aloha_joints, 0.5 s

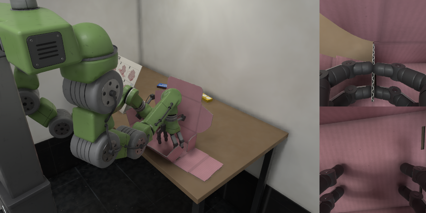R joints -14 -8 56 54 134 128 -116, 501 -89 801, 0 0 -100, -10 -100 0, 78, tips 18 -48 147, 18 47 147, -18 47 147, -18 -53 147. L joints -21 -20 44 85 143 88 -98, 556 67 842, 61 -3 -80, -5 -100 0, 0, tips 18 7 130, 18 -7 131, -18 -6 132, -18 7 132. Torso joints 687. Base. Camera -217 -720 1541, 63 61 -49, 70 -72 0
[-0.366, -0.344, 0.769, 1.481, 2.494, 1.528, -1.705, 0.00, 0.018, 0.007, 0.130, 0.018, -0.007, 0.131, -0.018, -0.006, 0.132, -0.018, 0.007, 0.132, -0.252, -0.134, 0.974, 0.951, 2.338, 2.241, -2.022, 0.62, 0.018, -0.048, 0.147, 0.018, 0.047, 0.147, -0.018, 0.047, 0.147, -0.018, -0.053, 0.147, 0.687, 0.000, 0.000, 0.000]

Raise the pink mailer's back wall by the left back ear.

[-0.369, -0.335, 0.768, 1.468, 2.492, 1.540, -1.710, 0.00, 0.018, -0.005, 0.120, 0.018, 0.016, 0.114, -0.018, 0.016, 0.112, -0.018, -0.015, 0.114, -0.285, -0.431, 1.134, 1.327, 2.281, 2.161, -1.988, 0.32, 0.018, -0.028, 0.130, 0.018, 0.025, 0.130, -0.018, 0.026, 0.130, -0.018, -0.031, 0.131, 0.688, 0.000, 0.000, 0.000]
